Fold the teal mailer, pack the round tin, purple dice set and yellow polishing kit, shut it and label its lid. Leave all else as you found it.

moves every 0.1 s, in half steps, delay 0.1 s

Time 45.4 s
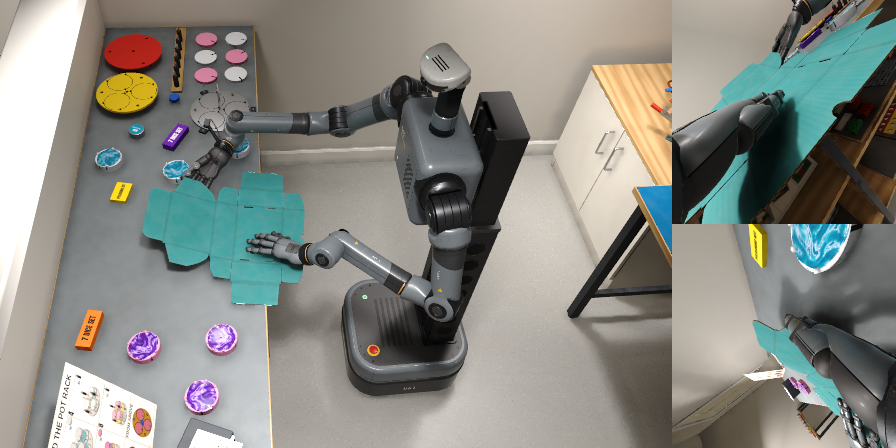C552 R416853572487451414453580462028t557603574i533642596m506653601r478644597e526847631 L481896526469594512587533464030t558397574i533357595m506345599r478355597e597867476

R544484488504478526500t501500500 Li500502503r500504504
R560484483508470537500t499501500 Lt499500500i500502503m500505506r501505504
R562486482509466539500t498501500r500500501 Li500503504
R559494487509466539500 Lt499499500i499504506m500506507r500504503
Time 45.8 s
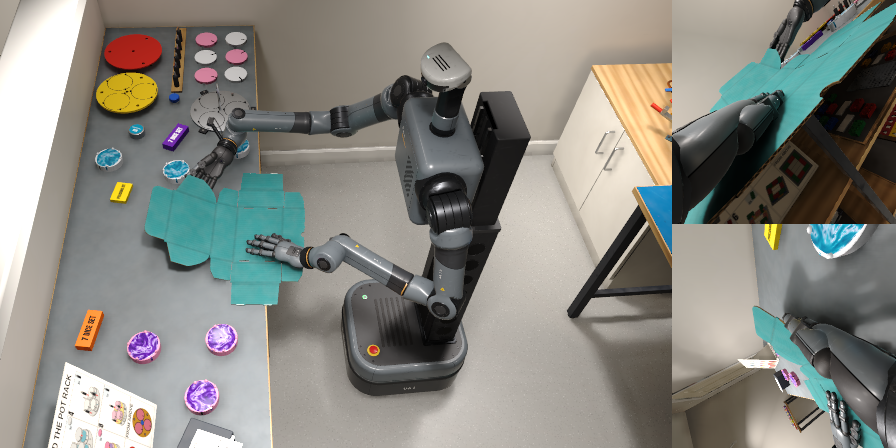C552 R427851570510455411444571458028t559603574i533642596m506653601r478645596e527848632 L481898526466593514586537465032t557397574i534354592m506343596r478352593e599867477

R555502493507466539500i500499501 Lt502500500i499506507r500503502
R553508494507466539500r500499501 Lt501500500i499507508m500507508r500504504
R550510498507466541500t498500501i500500501r500498502 Li499507508m500507509r501505505
R548514499507468541500 Lt501501501i499508509m500507509r501505505
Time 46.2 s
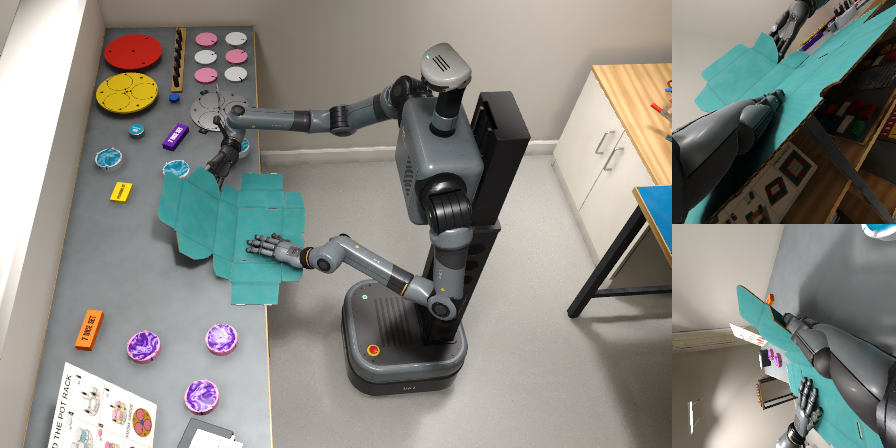C552 R438851569539467414437558449028t559603574i533642597m506653601r478645596e526847632 L481898527466593515586537465031t558396574i534354593m506343597r478353592e599867477

R545518501506468543500i500501500 Li499509509m500508509r501505506
R540524505506468543500t498500500 L507530498i499509509m500510511r501505506
R535528508506470543500e485486501 Li499507506m500509510r501505506
R535532510506472543500t498501500i500501498e489488504 Li499510509m500510510r501505506
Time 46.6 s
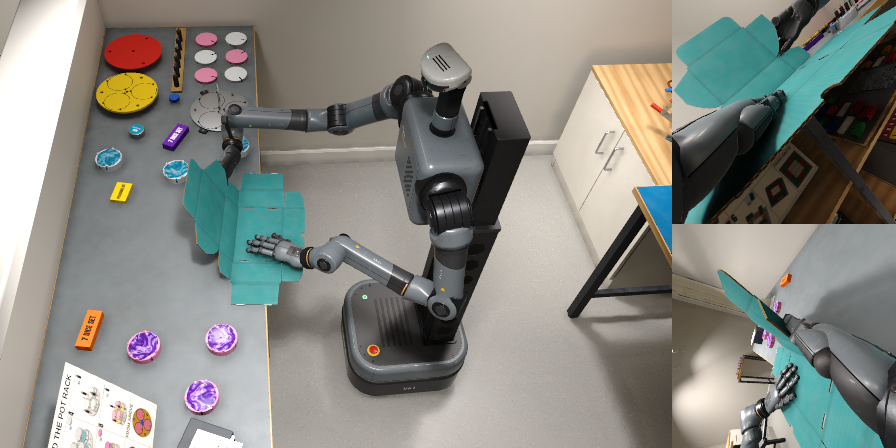C552 R449855571565488425434540437029t558603574i533643596m506653601r478642601e523845631 L480898527465593515586538465030t558397575i533356595m506345599r478355594e599867477

R533530510506472543500r500503495e494492501 Li499508507m500510511r501505507
R528528511506474545500r500503496 Lt499499499i499507506m500511512
R524528510508476545500t499500500i500501498 Li499507507m500511512
R522530509510480546500i500501498 Lm500512513r501506507
